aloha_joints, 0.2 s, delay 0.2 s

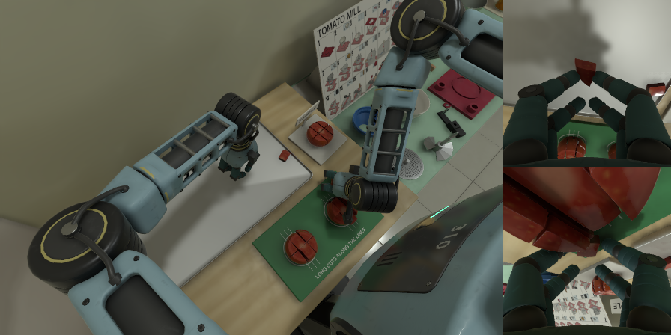R joints 90 7 -146 130 -135 81 -88, 275 -164 887, 39 -32 -87, 66 75 2, 31, tips 19 -22 131, 19 25 131, -19 18 130, -19 -18 130. L joints 77 26 -99 94 -104 77 -3, 444 60 949, 0 0 -100, 26 -97 0, 13, tips 18 13 131, 19 -16 132, -19 -10 130, -19 10 130. Torso joints 824. Base. Camera 198 206 1554, 34 -26 -90, -57 -82 2
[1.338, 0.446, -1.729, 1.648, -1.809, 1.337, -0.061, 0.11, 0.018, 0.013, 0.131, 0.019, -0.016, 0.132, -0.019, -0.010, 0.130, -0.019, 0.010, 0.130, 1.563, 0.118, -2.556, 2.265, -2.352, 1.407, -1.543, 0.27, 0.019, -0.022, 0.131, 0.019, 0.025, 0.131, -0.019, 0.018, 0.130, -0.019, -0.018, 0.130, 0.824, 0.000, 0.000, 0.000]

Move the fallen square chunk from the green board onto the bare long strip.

[1.340, 0.446, -1.728, 1.649, -1.807, 1.339, -0.060, 0.00, 0.018, 0.009, 0.130, 0.019, -0.009, 0.130, -0.019, -0.010, 0.130, -0.019, 0.010, 0.130, 1.650, 0.316, -2.568, 2.299, -2.363, 1.206, -1.680, 0.29, 0.019, -0.024, 0.131, 0.019, 0.024, 0.131, -0.019, 0.023, 0.131, -0.019, -0.023, 0.131, 0.823, 0.000, 0.000, 0.000]
